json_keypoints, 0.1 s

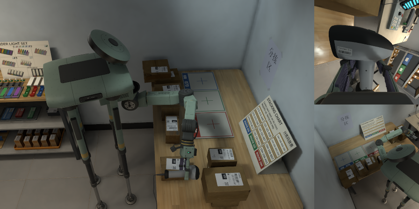R 336 -626 248, -30 -61 -73, -8 -75 66, 50. Base. Camera -34 -1282 1438, 24 69 -69, 94 -33 -1
{"arm": {"points": [372.2, -552.6, 335.8, 338.6, -599.8, 224.9, 332.6, -652.3, 271.5]}, "base": [0.0, 0.0, 0.000]}

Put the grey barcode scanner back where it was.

{"arm": {"points": [374.9, -527.3, 330.6, 344.9, -567.7, 217.0, 336.5, -618.9, 255.9]}, "base": [0.0, 0.1, 0.000]}
